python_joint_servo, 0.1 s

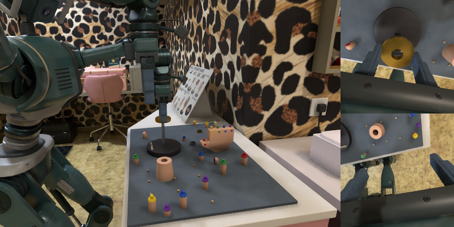R joints -21 128 34 112 -55 84 -141, 380 -294 283, 0 0 -100, 0 -100 0, 110. L joints 101 7 -101 85 102 -82 77, 443 -39 142, 0 0 -100, 0 -100 0, 53. Torso joints 377. Base. Camera 355 -815 386, 14 95 -29, 99 -16 -3
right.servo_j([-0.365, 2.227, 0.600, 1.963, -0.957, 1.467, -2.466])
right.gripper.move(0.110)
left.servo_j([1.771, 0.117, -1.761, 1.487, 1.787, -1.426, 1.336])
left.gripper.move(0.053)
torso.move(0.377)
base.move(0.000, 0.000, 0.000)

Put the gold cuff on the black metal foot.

left.servo_j([1.769, 0.117, -1.766, 1.492, 1.781, -1.422, 1.340])
left.gripper.move(0.043)
